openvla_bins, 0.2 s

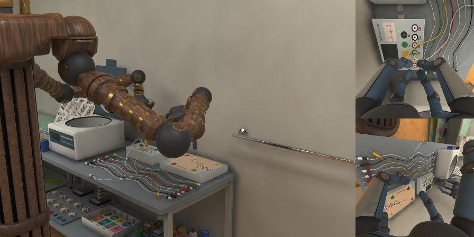R -47 76 1713, -51 57 64, 12 -69 71, 42, tips 0 -32 174, 140 0 162, 0 30 173, -140 0 162. L -212 46 2170, 2 97 24, 3 24 -97, 23, tips 0 21 179, 21 0 179, 0 -21 179, -21 0 179. Base. Camera 755, -1 -97 -24

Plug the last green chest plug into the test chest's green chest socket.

128 128 128 128 128 128 236 128 88 126 112 128 135 128 168 126 143 128 136 128 128 128 128 128 128 30 128 128 128 128 128 128 128 128 128 128 128 128 128 128 128
